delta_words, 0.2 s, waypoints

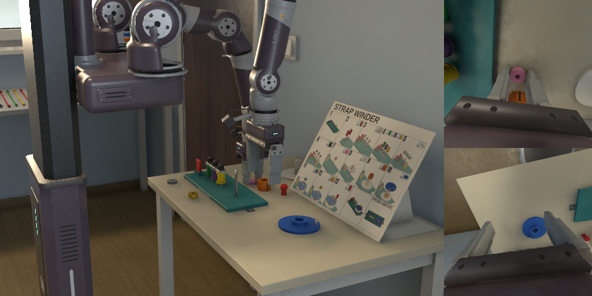R 98 459 1354, 0 100 0, -42 0 91, 94. L 93 627 1785, -1 100 0, 91 1 42, 32. Base. Camera 629, 0 28 96, 100 0 0

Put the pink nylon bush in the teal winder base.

R right 0 tipaway 0 L right 0 tipaway 0 close 29 B500500500
